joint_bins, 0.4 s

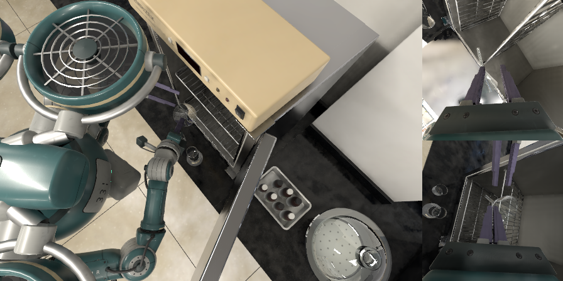R joints 63 -3 -79 91 -119 47 -68, 271 245 415, 4 82 -58, 37 52 77, 2. L joints -15 -10 80 132 -94 92 88, 229 343 398, 94 -17 -30, 30 82 49, 35. Torso joints 897. Camera 417 -24 1112, -5 29 -95, 99 10 -2

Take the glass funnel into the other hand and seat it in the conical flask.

126 131 95 120 113 146 120 0 126 128 130 126 131 129 125 111 128
